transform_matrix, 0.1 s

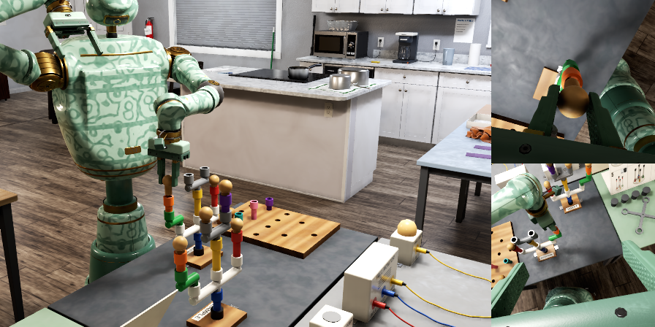R 291 -204 639, 61 14 -78, 22 -97 0, 110. L 493 -52 284, -3 -4 -100, -86 -51 5, 32. Base. Camera 1771 -721 781, -77 57 -30, 59 81 1
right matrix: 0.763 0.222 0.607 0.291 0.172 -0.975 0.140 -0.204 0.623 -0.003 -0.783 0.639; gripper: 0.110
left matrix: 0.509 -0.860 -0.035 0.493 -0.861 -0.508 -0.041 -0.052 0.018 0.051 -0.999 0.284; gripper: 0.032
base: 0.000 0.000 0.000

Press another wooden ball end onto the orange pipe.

left matrix: 0.508 -0.860 -0.036 0.493 -0.861 -0.507 -0.045 -0.052 0.020 0.054 -0.998 0.277; gripper: 0.000
